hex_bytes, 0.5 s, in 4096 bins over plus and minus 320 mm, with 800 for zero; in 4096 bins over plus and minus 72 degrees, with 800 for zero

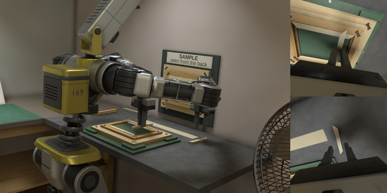R 285 407 1484, 0 100 0, 66 0 -75, 37. L 12 399 1455, 0 100 1, 70 1 -72, 14. Base. Camera 1339, 1 19 98, 100 -7 0

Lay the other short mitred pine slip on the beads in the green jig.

8008037FF800800800AA87AF8B28138007FB7F5FFF800800800
